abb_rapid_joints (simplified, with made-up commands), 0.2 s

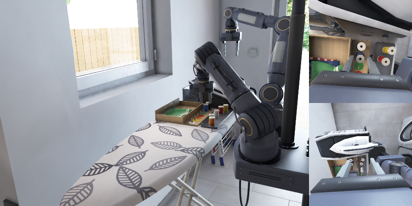R joints 6 -5 -3 74 -21 107 -106, 323 -395 1245, 0 0 -100, -100 -1 0, 60. L joints -37 59 22 68 -25 62 -27, 416 -237 993, 0 -26 -97, -100 0 0, 41. Torso joints 511. Base. Camera -85 1187 1399, 49 -83 -26, -87 -50 -5
T_ROB_R: MoveAbsJ [5.5,-4.6,-2.7,73.7,-21.3,106.8,-105.8], v10, fine, tool0;
T_ROB_R: g_MoveTo 59.8;
T_ROB_L: MoveAbsJ [-37.2,58.7,22.4,67.8,-25.4,62.1,-26.8], v10, fine, tool0;
T_ROB_L: g_MoveTo 41.1;
Set_torso [510.9];
Set_base [0.0,0.0,0.0];

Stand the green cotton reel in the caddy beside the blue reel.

T_ROB_L: MoveAbsJ [-37.0,57.8,22.5,68.8,-25.3,62.1,-26.7], v20, fine, tool0;
Set_base [0.0,-0.1,0.0];
